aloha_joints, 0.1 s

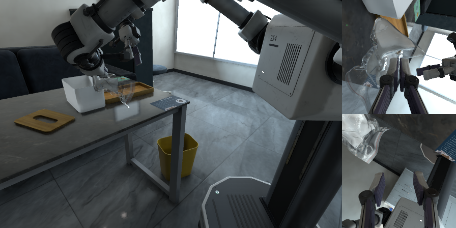R joints 128 12 69 30 -84 4, 609 -215 960, -26 65 -72, -44 -74 -51, 44. L joints 120 -13 65 78 -65 -24, 690 -63 940, 6 -87 -49, 11 -49 87, 1. Torso joints 540. Camera 479 547 1096, -3 -89 -45, -100 2 4
[2.092, -0.228, 1.132, 1.363, -1.143, -0.418, 0.01, 2.236, 0.207, 1.200, 0.527, -1.470, 0.061, 0.46, 0.540]

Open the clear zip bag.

[2.057, -0.270, 1.109, 1.394, -1.075, -0.480, 0.00, 2.291, 0.185, 1.304, 0.436, -1.321, -0.070, 0.46, 0.540]
